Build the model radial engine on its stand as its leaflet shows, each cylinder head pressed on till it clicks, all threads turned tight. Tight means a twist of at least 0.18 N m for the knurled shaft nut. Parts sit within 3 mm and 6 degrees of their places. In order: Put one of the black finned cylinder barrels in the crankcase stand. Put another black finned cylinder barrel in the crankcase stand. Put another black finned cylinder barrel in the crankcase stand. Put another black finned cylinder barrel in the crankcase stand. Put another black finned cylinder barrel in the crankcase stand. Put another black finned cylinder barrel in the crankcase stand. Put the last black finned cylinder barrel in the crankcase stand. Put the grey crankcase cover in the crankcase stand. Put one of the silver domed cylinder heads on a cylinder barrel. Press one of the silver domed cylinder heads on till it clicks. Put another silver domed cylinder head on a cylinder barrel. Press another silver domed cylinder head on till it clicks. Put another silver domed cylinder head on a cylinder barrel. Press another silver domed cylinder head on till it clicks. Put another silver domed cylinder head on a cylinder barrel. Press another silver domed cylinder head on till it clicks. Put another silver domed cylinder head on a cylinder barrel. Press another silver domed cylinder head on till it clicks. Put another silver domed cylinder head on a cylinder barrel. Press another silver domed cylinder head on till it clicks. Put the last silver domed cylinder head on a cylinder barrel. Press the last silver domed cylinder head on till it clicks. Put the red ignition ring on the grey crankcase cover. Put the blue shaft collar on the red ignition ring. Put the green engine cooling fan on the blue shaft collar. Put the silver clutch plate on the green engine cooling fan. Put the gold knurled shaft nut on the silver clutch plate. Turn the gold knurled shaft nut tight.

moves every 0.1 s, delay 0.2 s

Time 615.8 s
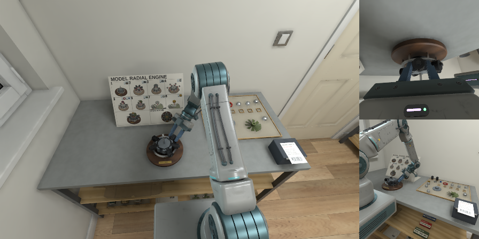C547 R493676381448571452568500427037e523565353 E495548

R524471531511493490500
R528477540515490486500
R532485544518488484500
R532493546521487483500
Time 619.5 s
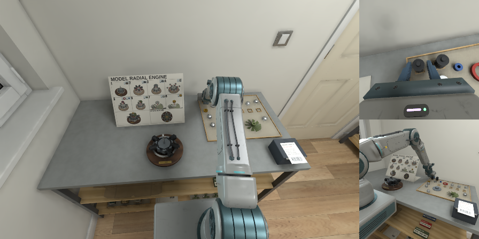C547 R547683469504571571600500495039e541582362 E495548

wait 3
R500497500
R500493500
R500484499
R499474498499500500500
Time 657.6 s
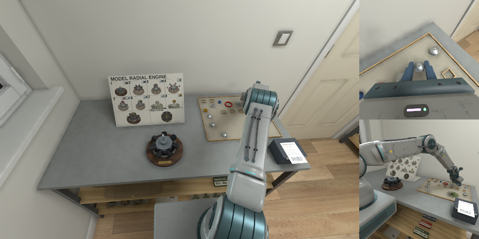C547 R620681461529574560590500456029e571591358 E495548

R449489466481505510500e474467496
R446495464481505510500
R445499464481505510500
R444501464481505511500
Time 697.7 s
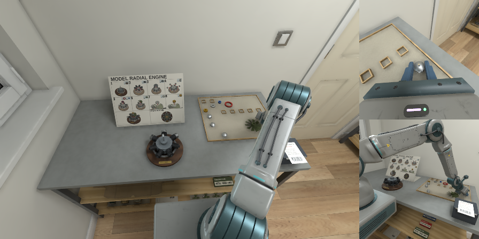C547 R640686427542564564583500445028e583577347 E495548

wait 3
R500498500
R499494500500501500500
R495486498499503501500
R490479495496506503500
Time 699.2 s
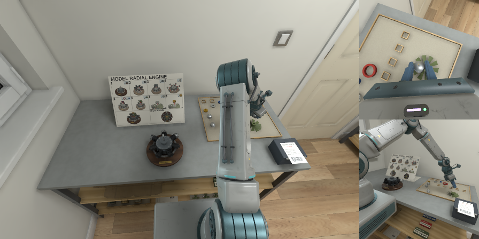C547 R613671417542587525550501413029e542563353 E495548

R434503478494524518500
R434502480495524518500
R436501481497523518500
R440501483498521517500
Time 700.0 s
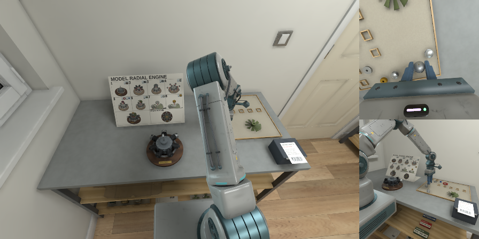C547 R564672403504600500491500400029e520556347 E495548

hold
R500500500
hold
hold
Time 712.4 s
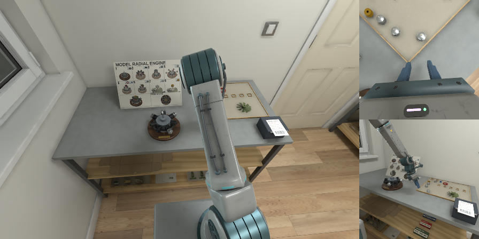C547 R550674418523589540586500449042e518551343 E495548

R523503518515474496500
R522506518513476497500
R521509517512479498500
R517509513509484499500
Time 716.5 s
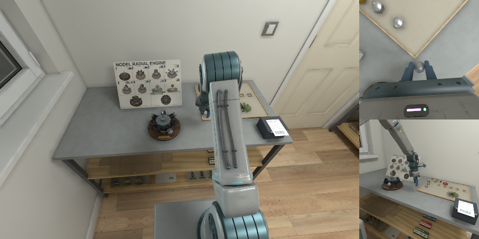C547 R539674419506600507572501431028e529556348 E495548

R475499488487524518500
R474499488489524520500e524506505
R474498490490524521500e527504502
R475497490492524521500
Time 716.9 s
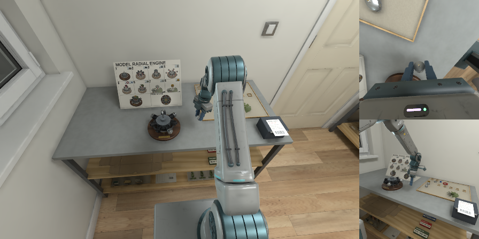C547 R529673414480598491545501411028e535559351 E495548

R474498491494524522500
R473498492496524522500
R473499493498523521500
R472504492500520519500
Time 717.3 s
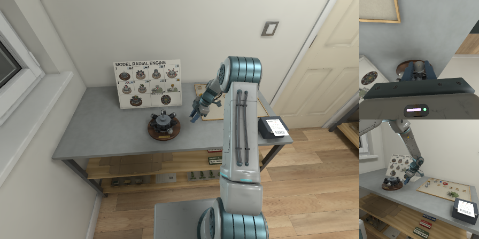C547 R519672410453588493516500401028e543559351 E495548

R473508491501516515500
R478508493501511511500
R485506495501507507500
R492504497
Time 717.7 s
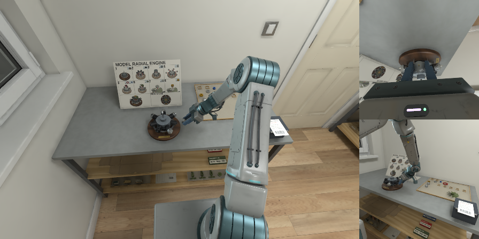C547 R508674407433574508489500401028e553559349 E495548

R498502499500501501500
hold
hold
hold
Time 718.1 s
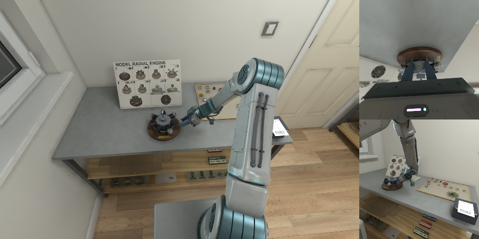C547 R505675406430570511485500401028e557561350 E495548

R498502500
R496504500500501500500
R495505500
R495504500
R494504501
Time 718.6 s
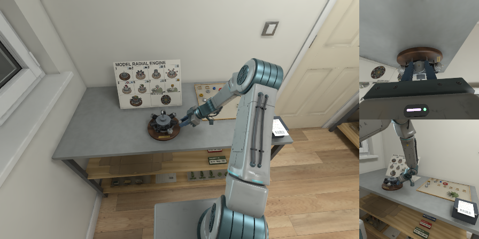C547 R504676407430571511484500401028e557562350 E495548

R493503502
R493502501
R495500501
R497501501
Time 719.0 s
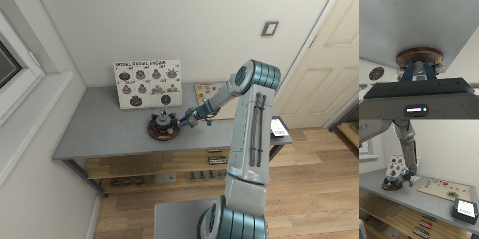C547 R502678407430571511484500401028e556563351 E495548

R498502501501500502500
hold
hold
hold
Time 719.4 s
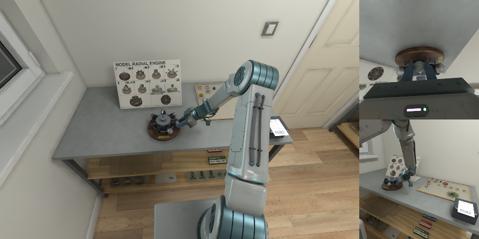C547 R501678407429570512484500401028e556564352 E495548

hold
R500500500
hold
hold
hold
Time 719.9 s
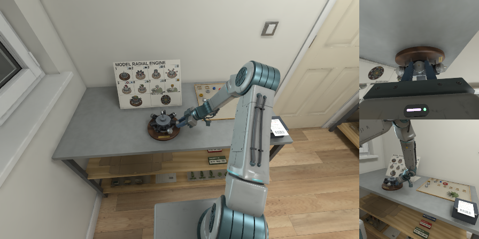C547 R501678407429569512484501401028e557564352 E495548

R499500500500500500510
hold
hold
hold
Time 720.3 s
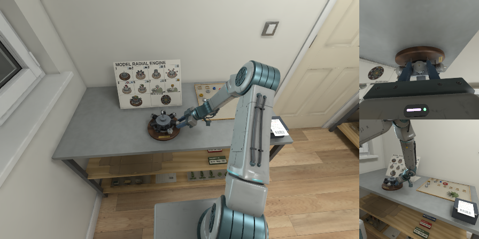C547 R500678407429569512484501401038e557564351 E495548

R502496500499500497500
R505485499498500490500
R506477499498500486500
R503483498
R501495499499500496500
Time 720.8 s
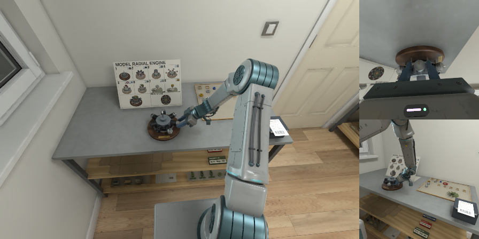C547 R501676407433573511484500401038e553560350 E495548

hold
R500500501
hold
R501500500500500501461
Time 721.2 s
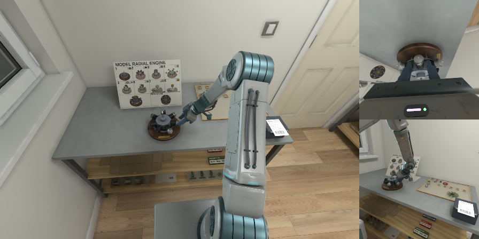C547 R502672407440579510484500401038e547555347 E495548

hold
hold
hold
R499501500
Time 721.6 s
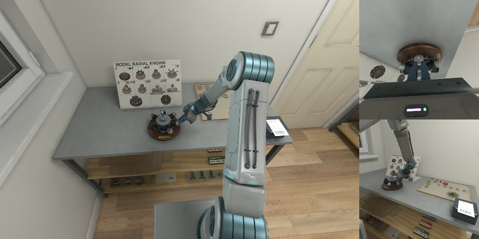C547 R502672407439579510484500401000e547555347 E495548

R497503501
R495505501
R492508500
R488510498
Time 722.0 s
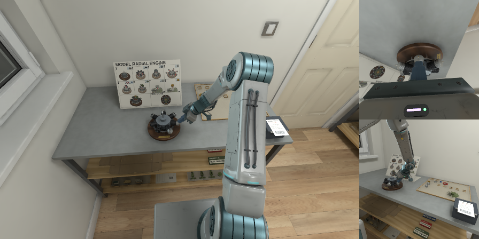C547 R502672407439579510484500401000e547555348 E495548

R484514498
R481516498
R481515498
R481515497499498500500
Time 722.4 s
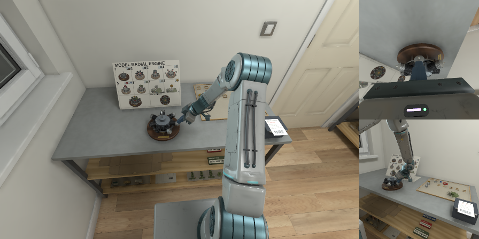C547 R500673408439579511483501401000e546556349 E495548

R480515497
hold
hold
R483514498
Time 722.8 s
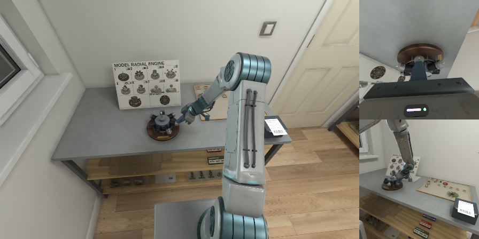C547 R500673408440579511484502401000e545556349 E495548

R486512498
R490508499499499501500
R495504499
R501497500500500500500
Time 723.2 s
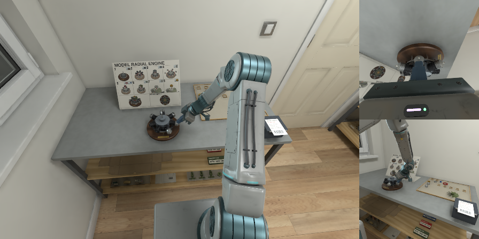C547 R500673408440579511484501401000e545556349 E495548

R509491502500498498516
R520486508500493494500
R530486515499487489530
R536492521499482485500
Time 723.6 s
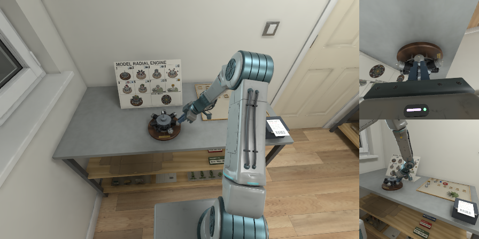C547 R504670407441580510486502401016e547554347 E495548

R535499522500478482506
R532503520502476480500
R526504517504475480500
R521505515506475481500
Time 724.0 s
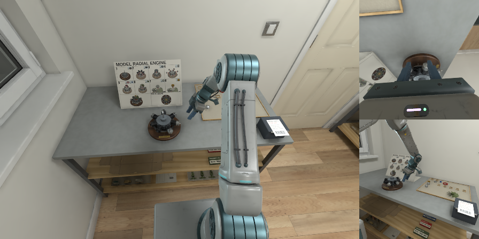C547 R519668416463593495518502402042e538558350 E495548

R519506514508475481500
R519506515509475482500
R518505516511475483500
R518505517512475484500
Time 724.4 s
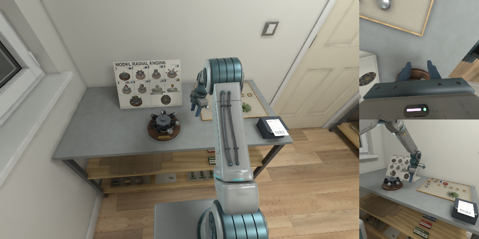C547 R527670422490599496552501414042e530561352 E495548

R517504517514475485500
R517504517515476486500
R517504518516476488500
R516504518517475489500
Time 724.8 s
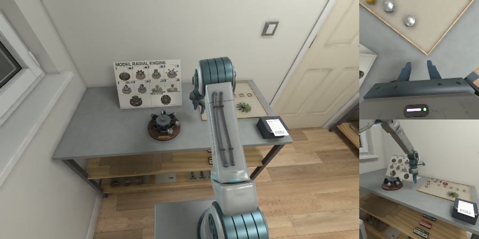C547 R534672429508599512576501435042e526560351 E495548

R516503519518475491500
R514502519518476493500
R514503519518476494500
R514504519519476496500
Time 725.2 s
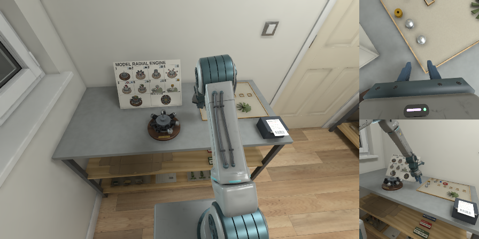C547 R540673436513591539594501466042e526558349 E495548

R515506519518478498500
R517508520515481499500
R516509519512485500500
R512508515508490501500
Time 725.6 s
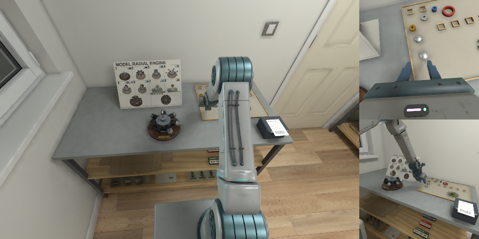C547 R546675444502578563600500497042e537559351 E495548

R508505509505495501500
R504502504
hold
hold
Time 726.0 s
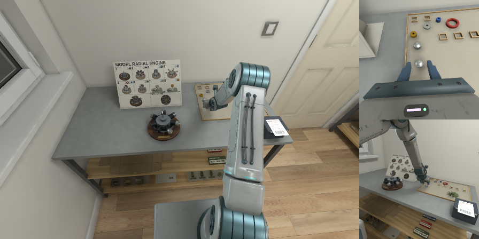C547 R550678449493571570599500510042e552565353 E495548

R500500500500500500500
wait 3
R500505503
R500510506
R499517509
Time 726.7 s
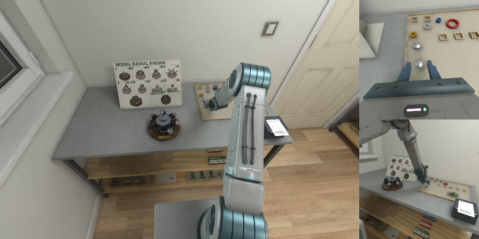C547 R551678450493571570599500510042e553566353 E495548

R498519511
R499516509
R499510506
hold
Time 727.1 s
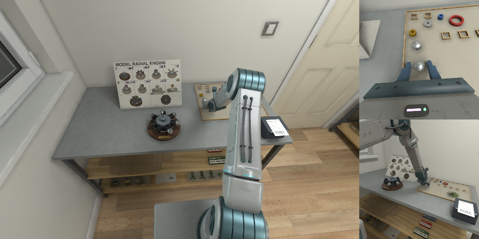C547 R550685453493571570599500510042e553572357 E495548

hold
hold
R501500500500500500460
R500500500500500500460
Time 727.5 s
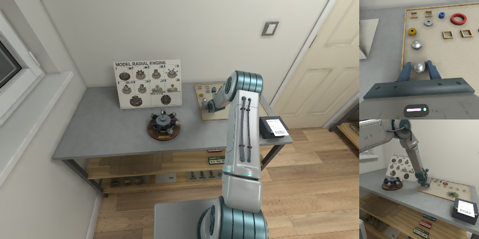C547 R550686454493571570599500510042e552575358 E495548

R500500500500500500471
hold
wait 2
R500500500
hold
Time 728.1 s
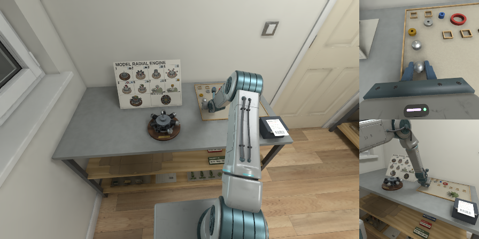C547 R550686454493571570599500510028e552575358 E495548

hold
R500498500
R500493500
R498483499499499500500
R496472497498498500500
R491459494496495500500
R488450492494493499500
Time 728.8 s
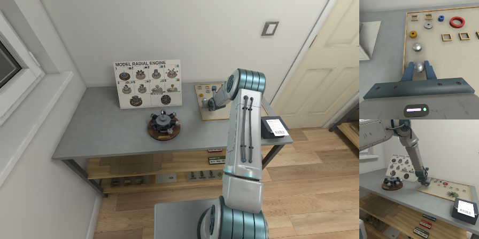C547 R549680454492572569599500511028e554570355 E495548

R485444491493491498500
R482442490492490498500
R482441489491490498500
R482442488491490497500
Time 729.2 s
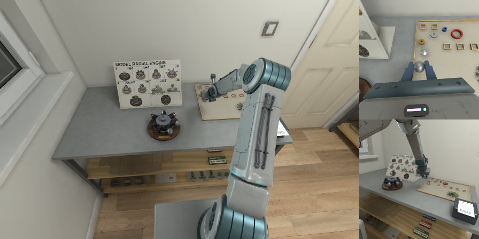C547 R544661451487577563598500521028e560561348 E495548

R478450487490488497500e510489486
R472459485488486496500e504495494
R466475480485483493500e495501503
R459488476483480491500e484504511
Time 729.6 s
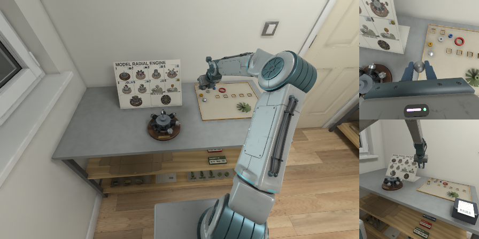C547 R536639446481585550593500536028e567552340 E495548

R455498474482478489500e476508516
R454501473483477488500
R455502473484476486500
R456501473485476484500
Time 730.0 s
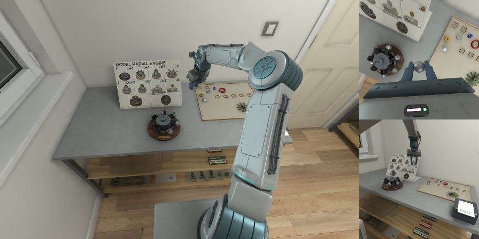C547 R517635435484597520577500564028e559555344 E495548

R456500474486477483500
R457499474488477482500
R458500475490477481500
R458499476491477480500
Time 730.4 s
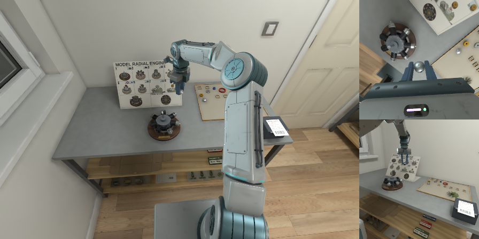C547 R499635424504600498550500586028e540559351 E495548

R458498477493477479500
R458498478495477479500e446516500
R458498479497477479500
R459498480498478479500
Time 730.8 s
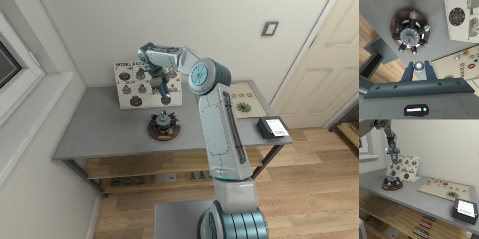C547 R484634416530595493523500597028e523563352 E495548

R461501482500479481500
R466507485501482483500
R476518490501487488500
R484527494501491492500
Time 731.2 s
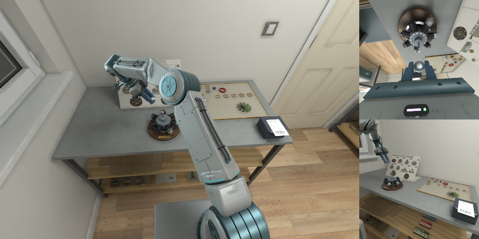C547 R467634408556583505491500600028e502568349 E495548

R490534497501494496500
R492537497501496497500
R493539497501497498500
R493538498501497498500
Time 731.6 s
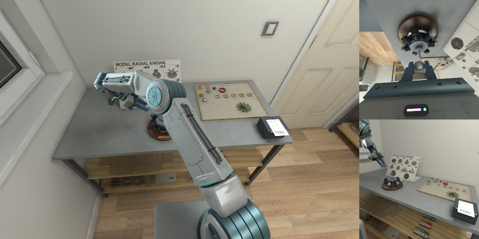C547 R461646405564576513479500598028e492575347 E495548

R493537498501497498500e490524504
R493538498501497497500
R494537498501497497500
R494533498500497498500
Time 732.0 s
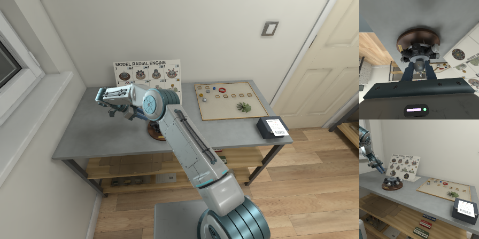C547 R458664404566573517475500597028e486587348 E495548

R495524498500497499500
R497516499
R499507499
R500503500
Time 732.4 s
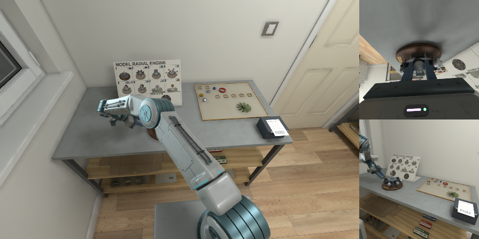C547 R456674403567571520471500596028e483593348 E495548

hold
R500500500
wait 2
R501502499
R502504497
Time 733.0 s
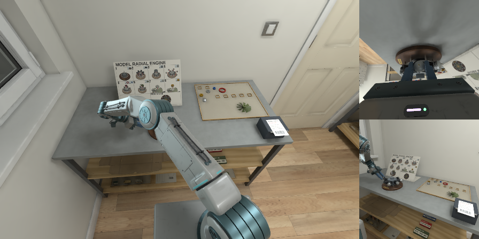C547 R455675403567571520471500596028e482594348 E495548

R503505497500499499500
R504505497
R505504499
R507503501
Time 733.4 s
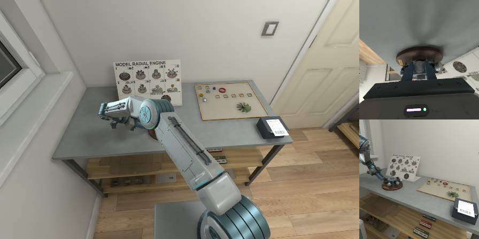C547 R456677402568571521470500596028e483594348 E495548

R506502502
R505501503
R503501503501500499500
R502502502
